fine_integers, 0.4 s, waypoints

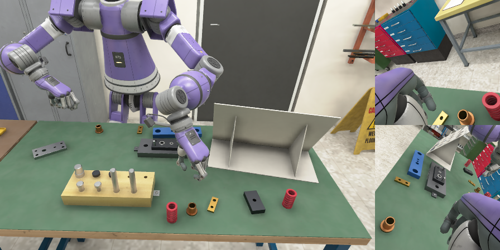R 340 -100 144, 0 0 -100, 9 100 0, 26, tips 16 18 107, 16 75 108, 6 43 75, -10 40 66. L 550 418 111, 1 -2 -100, -59 -81 1, 18, tips 17 -24 106, 17 -70 108, 7 -44 74, -10 -41 66. Base. Camera 1079 490 632, -83 -13 -55, -18 98 3
34016,-10017,14355,1374,31384,-31,2583,1592,1831,10684,1627,7482,10761,610,4346,7471,-1032,4007,6598,54989,41846,11075,29763,-9641,186,1838,1728,-2366,10612,1714,-6998,10794,651,-4408,7406,-999,-4062,6568,0,0,0

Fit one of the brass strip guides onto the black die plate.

34020,-10017,14341,1372,31389,-33,2578,1594,1825,10678,1613,7494,10764,610,4368,7508,-1034,4007,6588,54121,49101,5370,31122,-4245,31,1833,1725,-2373,10610,1725,-7029,10754,649,-4405,7412,-1001,-4061,6577,2,1,0
